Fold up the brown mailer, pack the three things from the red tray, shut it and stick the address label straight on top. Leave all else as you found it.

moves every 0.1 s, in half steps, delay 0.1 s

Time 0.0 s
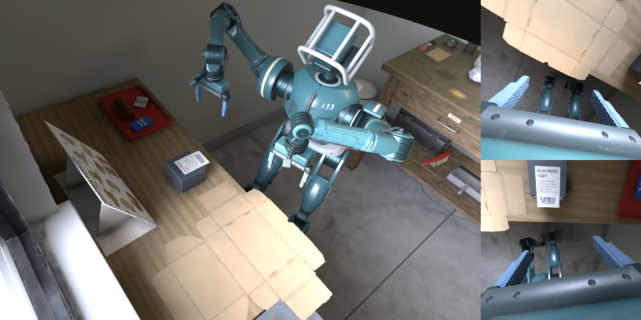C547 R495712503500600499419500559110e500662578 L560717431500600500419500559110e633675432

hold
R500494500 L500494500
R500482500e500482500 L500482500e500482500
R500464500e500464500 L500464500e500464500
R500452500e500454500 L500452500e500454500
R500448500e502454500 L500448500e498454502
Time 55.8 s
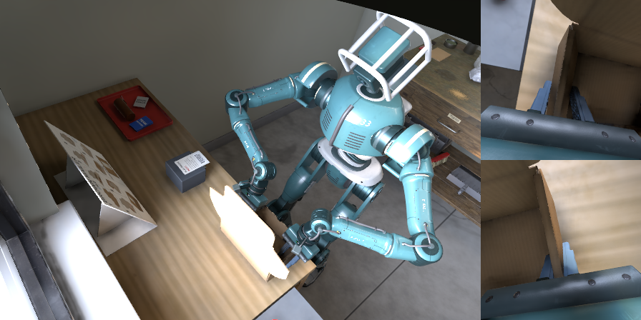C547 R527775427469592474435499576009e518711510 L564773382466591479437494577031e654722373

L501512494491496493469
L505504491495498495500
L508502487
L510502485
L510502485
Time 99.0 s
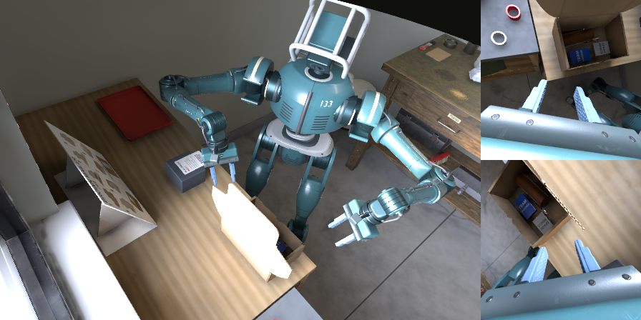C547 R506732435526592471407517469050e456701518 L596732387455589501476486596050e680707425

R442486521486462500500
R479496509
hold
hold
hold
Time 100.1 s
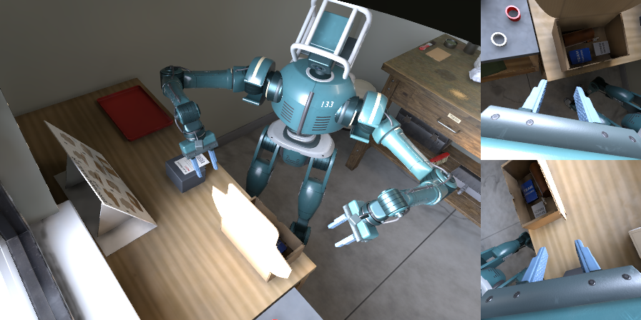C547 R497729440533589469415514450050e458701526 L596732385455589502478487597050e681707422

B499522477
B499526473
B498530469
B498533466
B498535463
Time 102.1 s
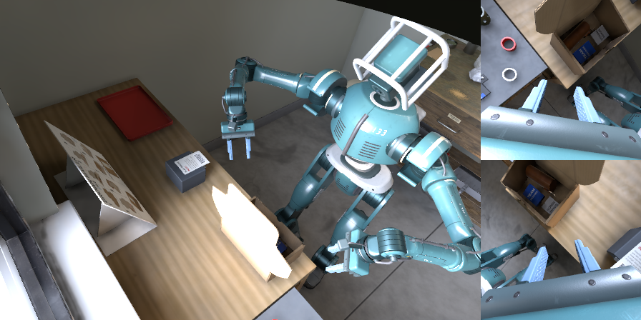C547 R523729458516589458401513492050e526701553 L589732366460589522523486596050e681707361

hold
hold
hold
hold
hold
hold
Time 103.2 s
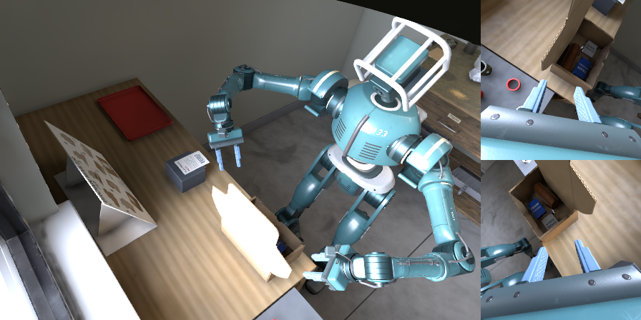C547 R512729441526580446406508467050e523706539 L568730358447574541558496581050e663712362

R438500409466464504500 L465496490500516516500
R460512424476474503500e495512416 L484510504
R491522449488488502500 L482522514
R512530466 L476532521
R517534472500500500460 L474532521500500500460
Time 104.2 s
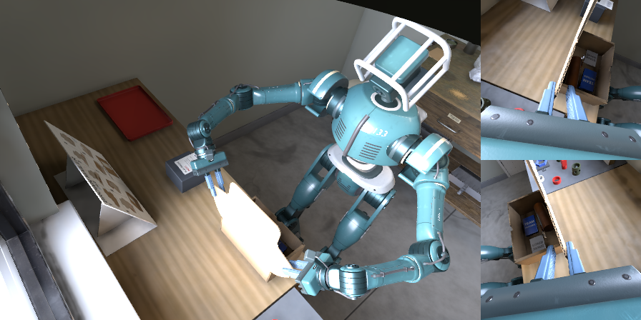C547 R507736422536571439414500449011e523712521 L558737361446571545564500577012e655716364

hold
hold
L502500498500498500500
R504500501500518502500 L504500503500482500500e529498492
R513500506500540502500 L509500511500460500500
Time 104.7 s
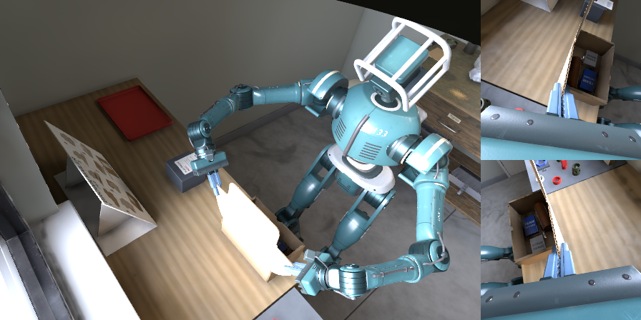C547 R507736422533571438412500453002e523712522 L558737361444571543561500580002e657716364

R521502509500554502500 L512500519498446500500
R525502509500558500500 L513500523498442500500
R525502505500558500500 L509502523500442500500
R527504505498556500500 L507502525500442502500
R527504503498556502500 L505502526500444502500
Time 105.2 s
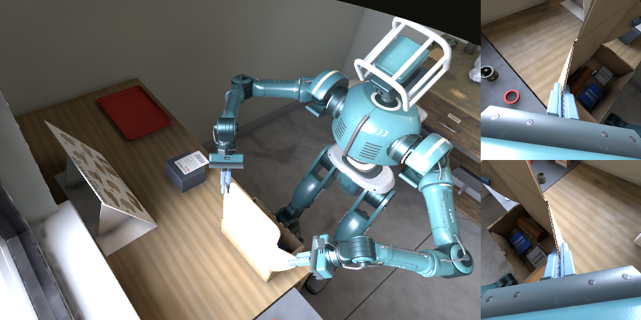C547 R513736424497569428400498502002e524710537 L561737367428569508514502599003e673716362

R528504500496556501500 L503504526501444504500
R526506497496556501500e497502476 L499504524501444506500
R525506493494556503500 L499504526499444506500
R525506491494554501500 L497504525501444508500
R525508491492554501500 L495506525501444510500
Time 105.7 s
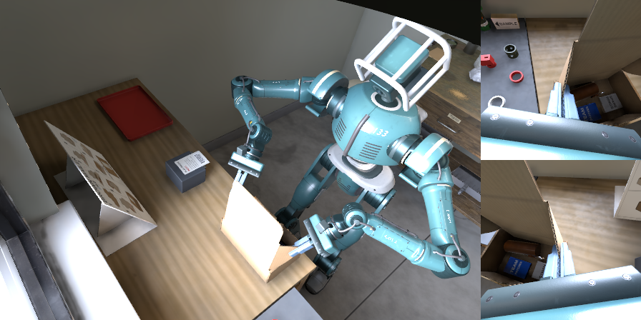C547 R521737423456564437417497555002e523712531 L561738374431564467459503591003e667720363

R523508489490556503500 L493506525500444512500
R523510489488556503500 L493508525500444514500
R522516495481544510500 L499514522493454521500e443530525
R523524503474530519500e516536464 L507520523485470528500
R524532513470516530500e515542492 L515530522476484535500
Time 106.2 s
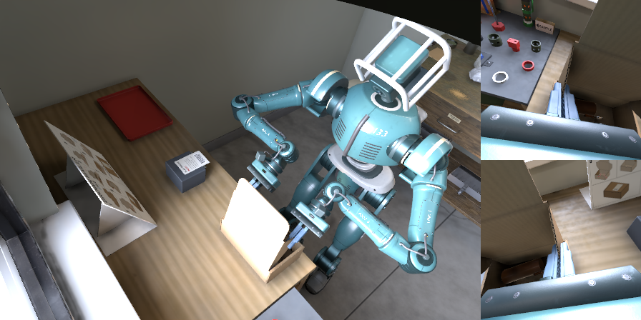C547 R526740422429549449443503582002e526721514 L561741380439550438428498569003e652728369

R522538517466508537500e517548506 L519536520469492540500
R521544520465502541500e518554516 L520540518463498543500
R518546518465498541500e520550516 L520542514463502541522
R514534512476498529500 L515530510474502530500
R509518505490498513500 L507514507488502514500
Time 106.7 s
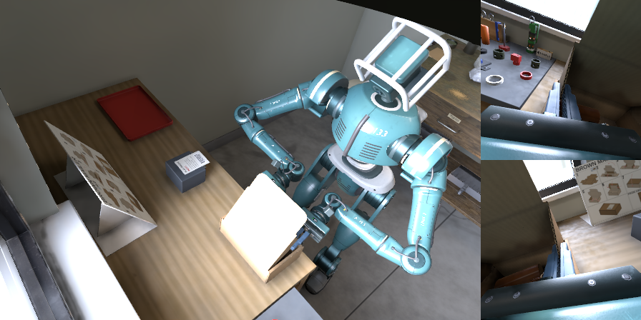C547 R531749426419506442443508582002e530733516 L566750384430508429428492569016e659740374

hold
hold
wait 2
L521492520
L550484546
L558482541505516491500
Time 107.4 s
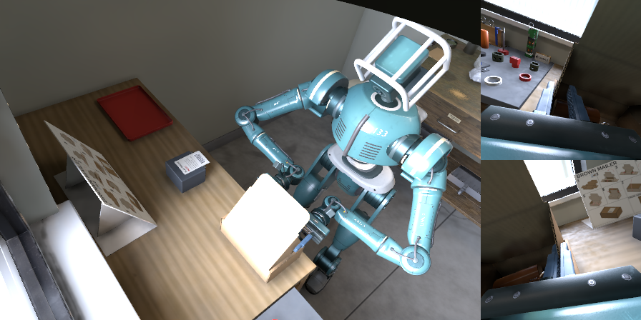C547 R531750426419505442442508581002e530734516 L569749387430506429429492570025e661742375

L544484513511536478500e581442455
L528486484517550472500e612400441
L519490473520556467500e625380452
L514492470520556467500e621382472
L514492470520552469500e600394491
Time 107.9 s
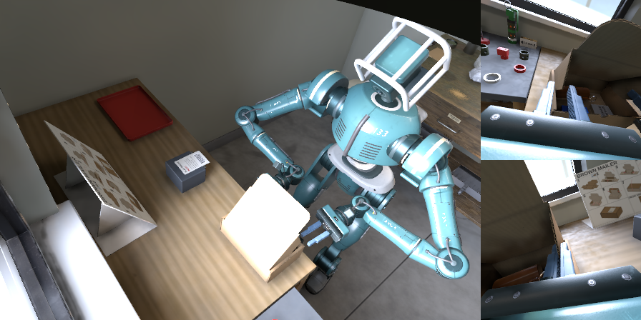C547 R531750426419505442442508581002e530733516 L578746388413530461457494590024e687719364

L513490472517546474536e573412501
L507484479513538478500e544426500
L504484485510530481500e520442499
L504484487508526481500e504450499
Re500496500 L502478488503524477500e494448497
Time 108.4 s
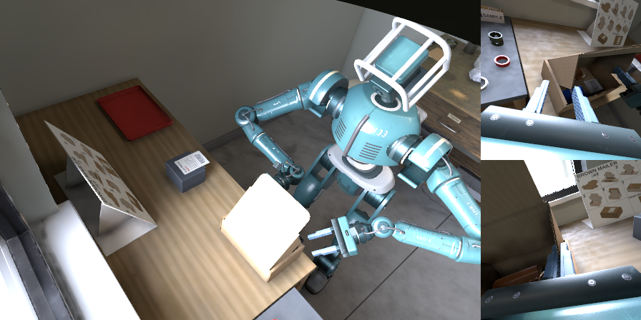C547 R531750426419505442442508581002e530733516 L580743382414551496488488599052e698701364

L495460489494522469500
L489444495485524460500
L486432500482526450500
L482422502479528444540
L473424511477534446540
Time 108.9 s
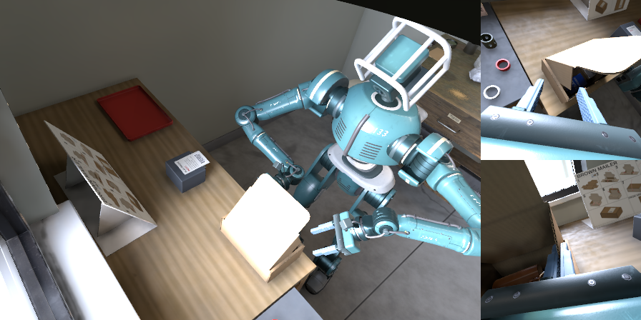C547 R531750426419505442442508581002e530733516 L578727380441580506510499600061e683684362

L467436522476542451540
L460448531476548453535e371434529
L456454534478548454500e368440543
L449472531484548456500e366460553
L438496522493548459500e362486560
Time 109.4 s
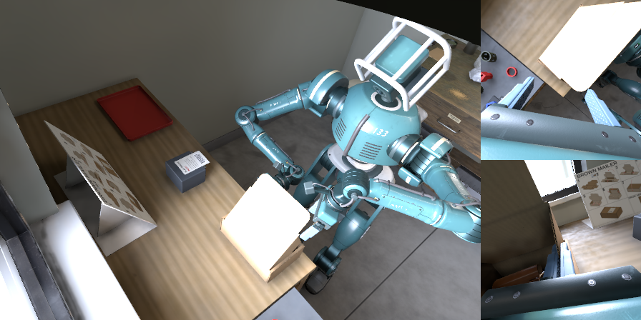C547 R531750426419505442442508581002e530733516 L569714386478597505547506588101e649668370

L435518514501544464500
L440532508506536471500
L446538501509530475500
L454534500509524479500
L472520502
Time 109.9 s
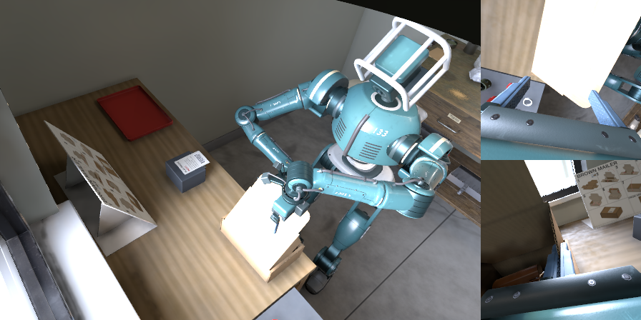C547 R531750426419505442442508581002e530733516 L552720389512599511574483565105e619675387

L490508499
hold
hold
L500500498500500500500
hold
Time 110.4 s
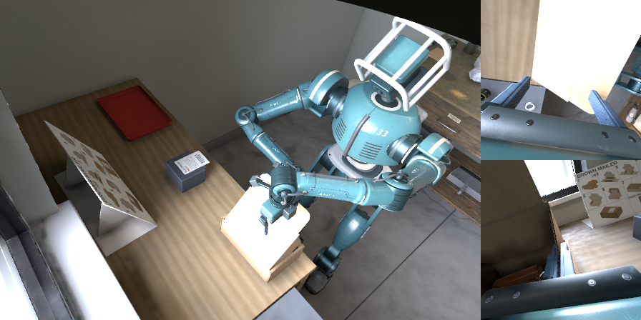C547 R531750426419505442442508581002e530733516 L551721389513598511575483564105e618676389

L509514509501500496500
L525534521505500493500
L529548524509500491500
L527548519509500491500
L516554514507500491500
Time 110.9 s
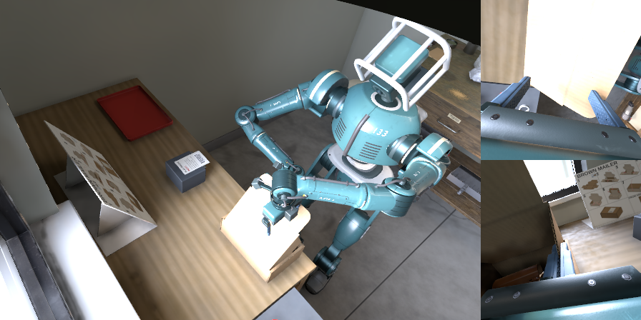C547 R532750426419504442442508581002e530734516 L556729393519597516574475563105e620680385

R498498500 L509562507507500491500e494532497
L498566498507500491500e483532510
L486564488505500493486
L484552486
R502498500500500498514 L487536490497500504485
